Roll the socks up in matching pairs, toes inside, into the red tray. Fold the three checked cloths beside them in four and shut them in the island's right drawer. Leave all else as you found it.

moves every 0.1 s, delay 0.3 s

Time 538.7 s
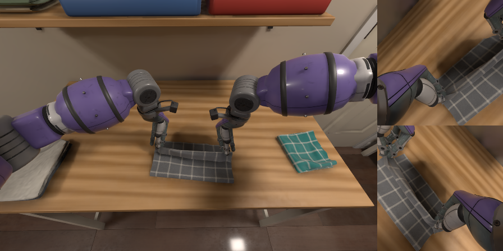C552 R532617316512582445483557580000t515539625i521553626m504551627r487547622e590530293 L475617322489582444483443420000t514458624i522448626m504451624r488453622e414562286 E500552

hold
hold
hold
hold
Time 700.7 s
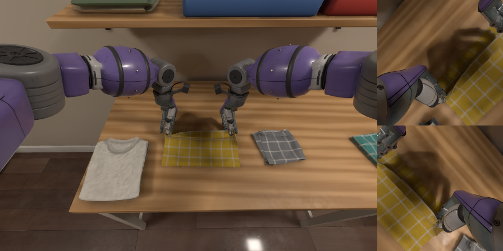C552 R539619336514573433485568572000t513544623i522549625m502549627r488547622e579535298 L481619337486573433484432429000t515460624i521452625m508450627r487453622e435539302 E500552

R499506506498500499500 L499506507498500501500
R499506506498500500500 L499506508498500500500
R500505506498500500500 L499505507498500500500
R500505506 L499505506
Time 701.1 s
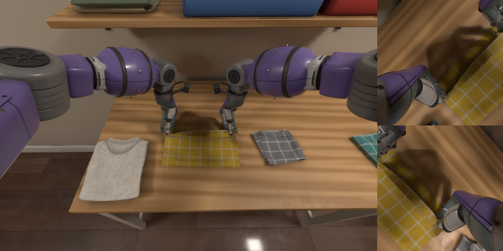C552 R539620337514572432485570570000t513544623i522549625m502549627r488547622e576537299 L481620339486572432485430430000t515460624i521452625m508450627r487453622e438540302 E500552

R500505505499499499500 L499505506499501501500
R500505504 L499505505
R500503503499500500500 L500503503499500500500
hold
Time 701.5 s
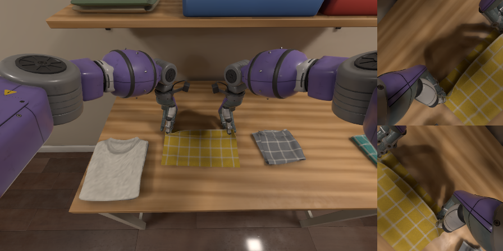C552 R538622340515570430485571568000t513544623i522549625m502549627r488547622e572540300 L481622342485570430485429431000t515460624i521452625m508450627r487453622e443543302 E500552

hold
hold
R501499499t505522490i498485494m503492495r499502500 L499499500t503475488i498512494m496510494r500498500
R501498499t503506496i499499498m502502497r499507501 L499498499t502491495i500500499m496499497r500492500
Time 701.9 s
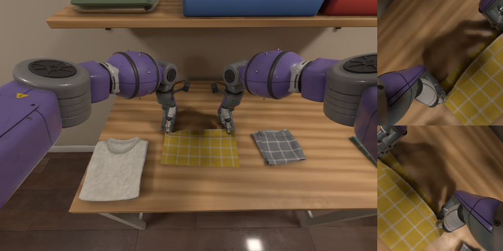C552 R538623340514569429485572568000t513544623i522549625m502549627r488547622e571541300 L481623342485569430485428432000t515459624i521452625m508450627r487453622e445544302 E500552

R501498499501500500500t502487501i501513500m502516499r499520500 L499497499501500500500t501510500i501485501m498486499r499482501
R502498499502500500500t504481501i502518501m501515499r500517500 L498497500502500500500t500517501i501481500m500480500r500481500
R501497502503500500500t503480502i501518500m501514499r501510499 L499497502502500500500t500519501i500483499m500483500
R500497505t501490501i500509500r501507500 L500497504502500500500t500510501i500491500m500493500r501494499
R500497506503500501500t500497500i500502499m500503500 L500497506503500499500t500503500i500498500
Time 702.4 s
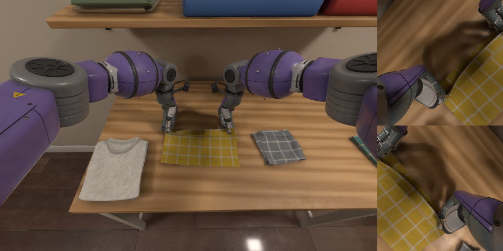C552 R539622340515570430485571568006t514538623i521557625m503559625r487560622e573540300 L481622342485570430485429431006t516463623i521443626m504442625r487439622e443543302 E500552

R500497507504500501500 L499497507504500499500
R501496508505500501500 L499497508505500499500t500499500
R500496508505500501500 L500497508505500499500
R501496509505500501500 L499495509505500499500e497492501
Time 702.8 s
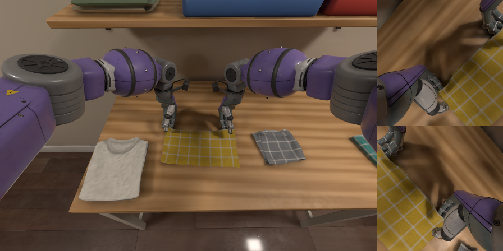C552 R539621342514573433485568571031t515524624i521570625m504569625r488570622e574539299 L480621344486573433485432429031t515477625i521430625m504431625r488430621e442542302 E500552

R501494509505500501500e503492500 L499493509505500499500
R501489508507500502500 L499489508507500498500
R501483507509500502500 L500484507509500498500
R501478503511500502500 L499478503511500498500
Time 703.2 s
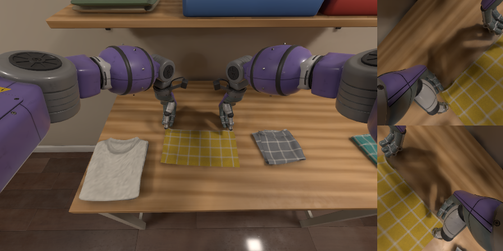C552 R539620346513578439484563576030t515524624i521569625m504569625r488570622e575537299 L480620348487578439484437424030t515476625i521431625m504431625r488430621e440539303 E500552

R501477499512500503500 L499477499512500497500
R501484497508500502500 L499484497508500498500
hold
hold
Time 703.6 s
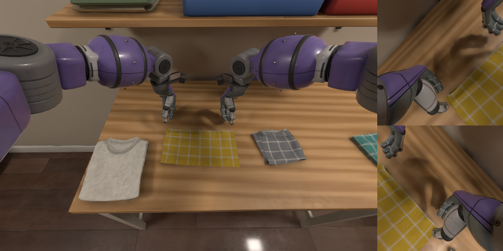C552 R539613348511586450482551584030t515524624i521569625m504569625r488570622e583530296 L480613350489586450482449416030t515476625i521431625m504431625r488430621e431532301 E500552

hold
R504496496502499501500 L504499496501506498500t500502500i500497500m500497500r500497500
R509492491504498501500 L509498492503512496500t500508500i500492500m500492500r500492500
R512490489505498501500 L510498491504515495500t500513500i500487500m500487500r500487500e492497497
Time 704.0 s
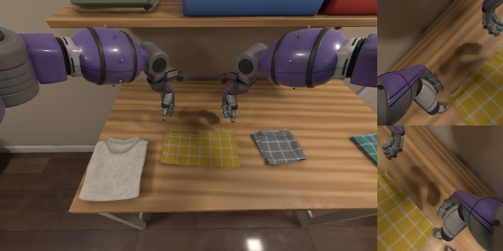C552 R540610348510588454482547586030t515524624i521569625m504569625r488570622e585528295 L480610350490588454482453414030t515476625i521431625m504431625r488430621e429531301 E500552

R512491489504498501500 L511498491504515495500t500517500i500484500m500484500r500485500
R512491491504498502500 L510498491504515495500t500518500i500483500m500483500r500483500
R512492490504498502500 L509499490503515495500
R512490490504498501500 L509498491503515495500
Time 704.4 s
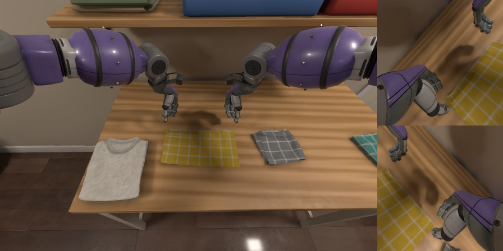C552 R543607345510591459479542588030t515524624i521569625m504569625r488570622e592525291 L483610348488591460465458416051t515486625i521420625m504420625r488419621e426530300 E500552

R512490489505498501500 L510498491503515495500
R512491490505498501500e517492484 L510499491503514495500
R512491490504498501500 L510498491504514495500
R512490490504498501500 L510498491504515495500
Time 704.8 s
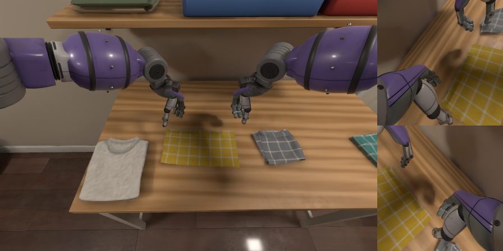C552 R548603341509593465476536590030t515524624i521569625m504569625r488570622e601524284 L487609344486593467445465424080t515501625i521406625m504406625r488405621e423532299 E500552

R511490489504498502500 L509498491503515495500
R512490490504498502500 L510499490503515495500e496502498
R512490490504498501500 L510499490503515495500
R510489488505498501500 L511502491503514495500
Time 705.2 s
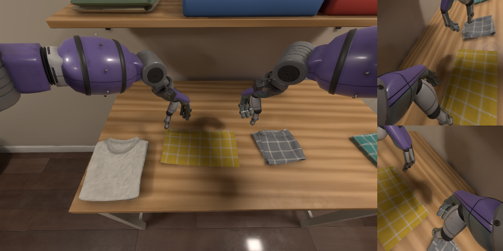C552 R553599337508596472472529592030t515524624i521569625m504569625r488570622e608521277 L491608340486596476427474436081t515501625i521406625m504406625r488405621e420533297 E500552

R509488486505498502500 L512507490503514496500
R508486485505499502500 L513509490504514496500
R508486485505499502500 L514509490504514495500
R508486485505498502500 L513508490503514495500
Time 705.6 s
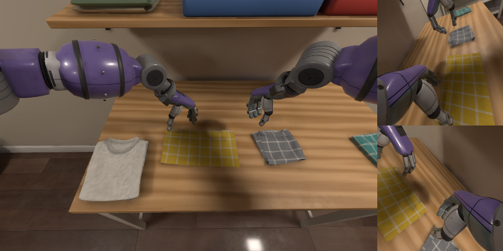C552 R557595332507598480469522593030t515524624i521569625m504569625r488570622e614521268 L496609337489598483414482452081t515501625i521406625m504406625r488405621e420536297 E500552

R508487485504498502500 L513509490503514496500
R508486485504498502500 L514509490503514495500
R508486486505499502500 L514508490503514495500
R509487486505499502500 L513509490503514495500e505510500
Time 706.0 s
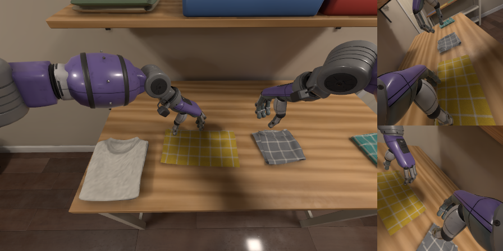C552 R561589326504599487466513593030t515524624i521569625m504569625r488570622e620523257 L501612333492599490405489471081t515501625i521406625m504406625r488405621e421541297 E500552

R509486485505498502500 L513509490504514496500
R508486485505498501500 L513509491504514496500
R507487486505499501500 L513508491503513496500
R505492491503499501500 L508505494502509497500
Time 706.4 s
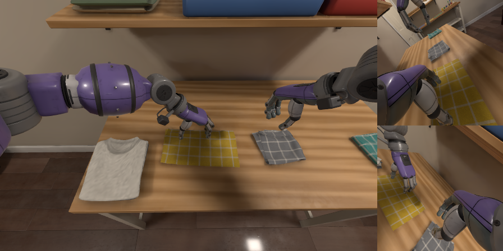C552 R564583321502600495464506593030t515524624i521569625m504569625r488570622e625525245 L507616329498600496401497490081t515501625i521406625m504406625r488405621e423545297 E500552

hold
L500500500
hold
L500501500
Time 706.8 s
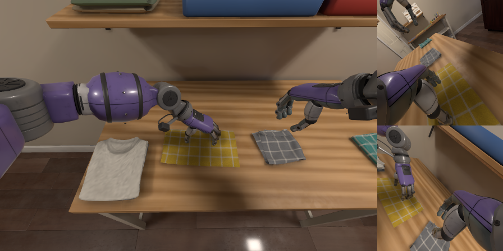C552 R567579316500600501462500593030t515524624i521569625m504569625r488570622e626528238 L512619326502600500400502506081t515501625i521406625m504406625r488405621e425549297 E500552

L500505500
L500510500
L500513500
L500513500
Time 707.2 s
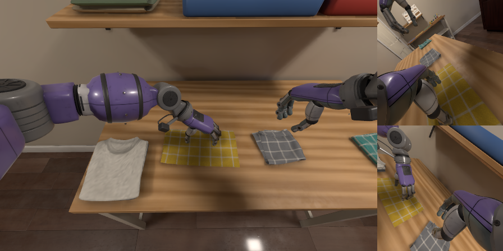C552 R567579316500600500462500593030t515524624i521569625m504569625r488570622e626527238 L512619326502600500400502506081t515501625i521406625m504406625r488405621e425550297 E500552

L500511500
L500511500
hold
L500502500
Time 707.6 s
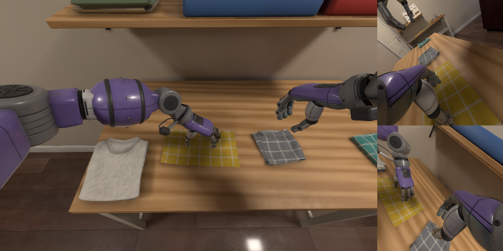C552 R567579316500600500462500593030t515524624i521569625m504569625r488570622e626527238 L512624326502600500400502506081t515501625i521406625m504406625r488405621e426553296 E500552

Lt500497500i500502500m500501500r500504500
Lt500493501i500505501m500502500r500506500
Lt500489501i500507501m500504500
Lt501479500i499511500m500507499r500503500
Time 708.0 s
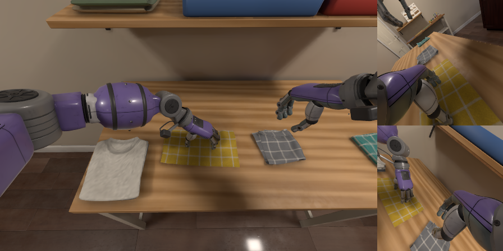C552 R567579316500600500462500593030t515524624i521569625m504569625r488570622e626528238 L512626326502600500400502506081t515502625i521406625m504406625r488405621e427554296 E500552

Lt501472498i499514499m500509499r500502500
Lt502474496i500514498m500509499r500504500
Lt502476494i500517497m500514499r500509500
L500501500t501482494i500517497m500516499r500514500
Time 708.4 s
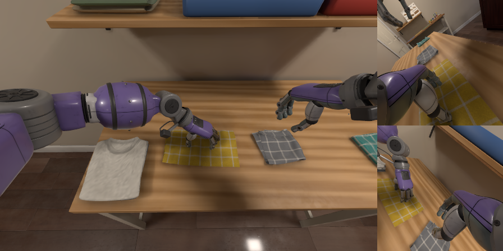C552 R567579316500600500462500593030t515524624i521569625m504569625r488570622e626528238 L512626326501600500400501506059t515488625i521417626m504412625r488411621e427553296 E500552

Lt501487496i500514498m500514499r500516500
Lt500491497i500510498m500511499r500513500
Lt500493498i500508498m500509499r500511500
Lt500492497i500508498m500507499r500508500
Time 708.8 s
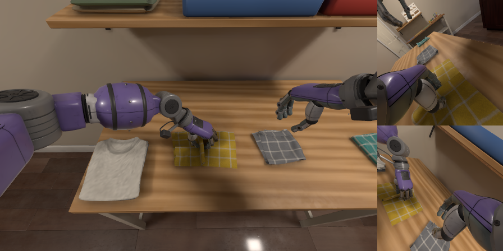C552 R567579316500600500462500593030t515524624i521569625m504569625r488570622e626527238 L512626326502600500400502506010t517459619i521438623m504429624r488424622e427554296 E500552

Lt501491497i500509498m500505499r500506500
Lt501490496i499511497m500505499r500505500
Lt501489496
Lt501488495i499512496m500505499r500503500
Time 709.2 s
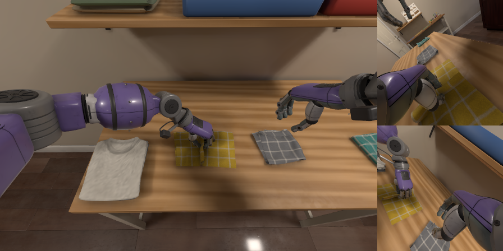C552 R567579316500600500462500593030t515524624i521569625m504569625r488570622e626527238 L512626326502600500400502506001t517456619i521441623m504440623r488438622e427554296 E500552

Lt501487495i500513496r500503500
Li500514495m501505499
Lt501486494m501506499r500502500
Li499515495r500502500
